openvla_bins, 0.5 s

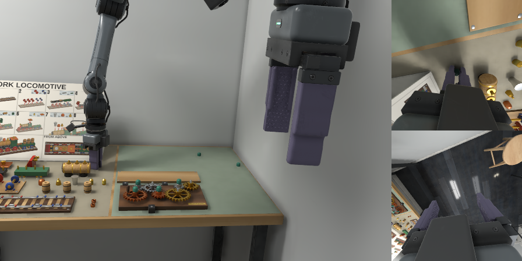R 96 4 371, -7 96 28, 2 28 -96, 94. L -354 122 1285, -7 96 29, -23 26 -94, 14. Base. Camera 514, 7 -96 -28

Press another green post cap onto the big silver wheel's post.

128 128 128 128 128 128 255 137 100 114 128 128 128 0 128 128 128
